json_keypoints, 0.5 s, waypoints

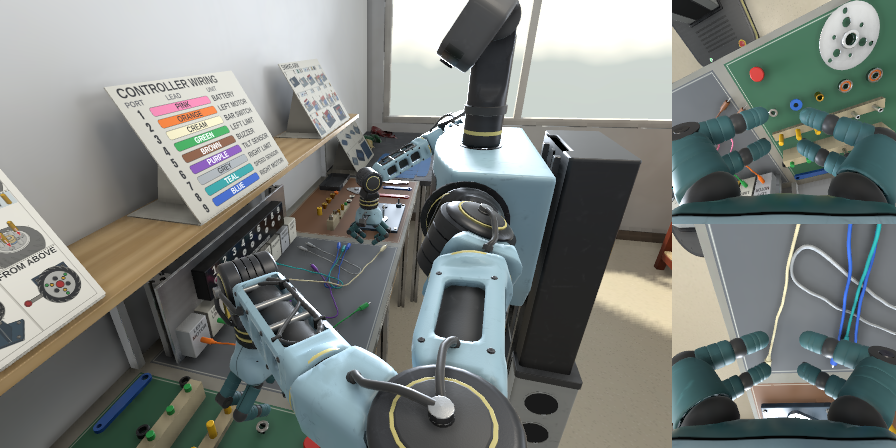R 327 -377 66, 0 0 -100, 100 -2 0, 26, tips 19 -21 109, 19 21 109, -19 21 109, -19 -21 109. L 328 328 172, 0 0 -100, 39 92 0, 26, tips 19 21 109, 19 -21 109, -19 -21 109, -19 21 109. Base. Camera 99 666 660, 28 -85 -44, -96 -29 -4
{"right": {"points": [327.5, -377.5, 186.0, 304.0, -377.0, 66.1, 349.8, -377.9, 65.9], "thumb": [18.6, -20.8, 109.3], "index": [18.6, 21.2, 109.1], "middle": [-18.6, 21.2, 109.0], "ring": [-18.6, -21.0, 109.3]}, "left": {"points": [328.2, 328.9, 291.8, 337.4, 349.8, 171.8, 319.6, 307.1, 171.9], "thumb": [18.6, 21.2, 108.7], "index": [18.6, -21.3, 109.2], "middle": [-18.6, -20.9, 109.0], "ring": [-18.6, 21.2, 108.9]}, "base": [0.0, 0.0, 0.000]}

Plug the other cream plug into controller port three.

{"right": {"points": [304.7, -424.5, 165.0, 281.9, -418.7, 45.1, 326.5, -429.7, 44.9], "thumb": [18.5, -20.8, 109.6], "index": [18.6, 21.4, 109.0], "middle": [-18.6, 21.1, 109.4], "ring": [-18.6, -21.4, 109.7]}, "left": {"points": [328.4, 329.2, 291.8, 337.6, 350.2, 171.7, 319.7, 307.3, 171.8], "thumb": [18.6, 21.3, 108.5], "index": [18.6, -21.2, 108.6], "middle": [-18.6, -20.5, 109.1], "ring": [-18.6, 20.8, 109.0]}, "base": [0.2, 0.0, 0.000]}
